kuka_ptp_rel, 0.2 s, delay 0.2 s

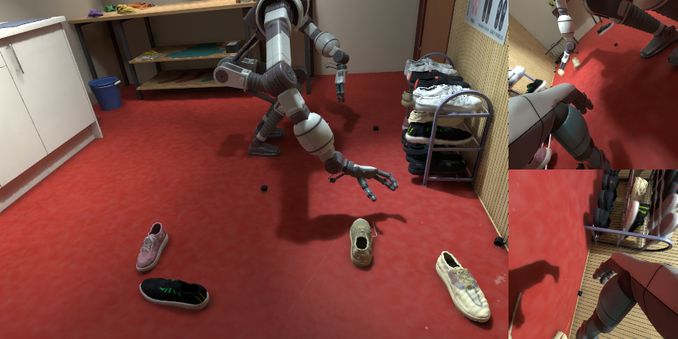R joints 60 70 -70 71 -90 -37 105, 663 -734 156, 63 -62 -47, 71 71 1, 108, tips 21 -6 153, 30 122 155, 5 122 154. L joints 51 71 -48 123 78 -38 -61, 473 249 248, 10 0 -99, 0 100 0, 108, tips 22 6 154, 30 -122 155, 6 -122 154. Torso joints 49. Base. Camera 474 -2100 1109, -23 83 -51, 97 21 -11

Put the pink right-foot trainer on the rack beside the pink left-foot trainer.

R: PTP_REL {A1 0.00, A2 0.02, A3 0.01, A4 0.04, A5 0.04, A6 0.02, A7 -0.07}
R: GRIP(107.5)
L: PTP_REL {A1 0.00, A2 -0.01, A3 0.00, A4 -0.04, A5 0.07, A6 0.01, A7 -0.07}
L: GRIP(108.3)
SET_base({forward -28.4, left -11.8, turn_left -4.45})
